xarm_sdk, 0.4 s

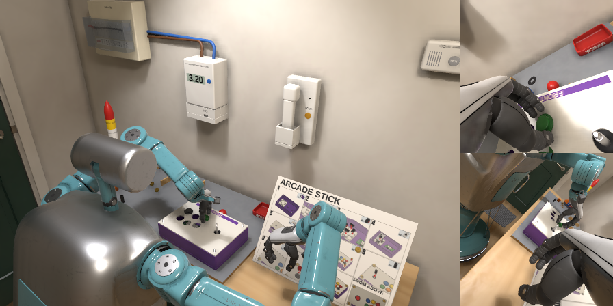R 381 -391 143, 0 0 -100, 6 100 0, 38, tips 16 20 124, 24 73 125, 7 73 125. L 464 -42 95, 0 0 -100, -89 -46 0, 34, tips 15 -22 124, 24 -71 126, 6 -71 125. Base. Camera -244 -684 842, 71 53 -46, 59 -81 -1
right.set_servo_cartesian([380.8, -391.4, 143.5, 179.8, -0.2, 176.4])
right.set_gripper_position(332)
right.move_thumb(15.7, 20.4, 124.0)
right.move_index(23.7, 72.5, 124.8)
right.move_middle(6.6, 73.4, 125.0)
left.set_servo_cartesian([463.9, -42.1, 95.0, -179.9, 0.0, -62.4])
left.set_gripper_position(303)
left.move_thumb(14.8, -21.6, 124.5)
left.move_index(24.0, -70.7, 125.6)
left.move_middle(5.8, -71.0, 125.3)
base.move(0.0, 0.0, 0.0)

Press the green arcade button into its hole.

right.set_gripper_position(329)
right.move_thumb(15.6, 20.5, 124.0)
right.move_index(23.7, 72.1, 124.8)
right.move_middle(6.5, 73.5, 125.0)
left.set_servo_cartesian([463.2, -41.7, 103.7, -179.9, 0.0, -62.4])
left.set_gripper_position(224)
left.move_thumb(15.3, -27.4, 124.2)
left.move_index(24.0, -68.8, 125.4)
left.move_middle(6.4, -68.2, 125.4)
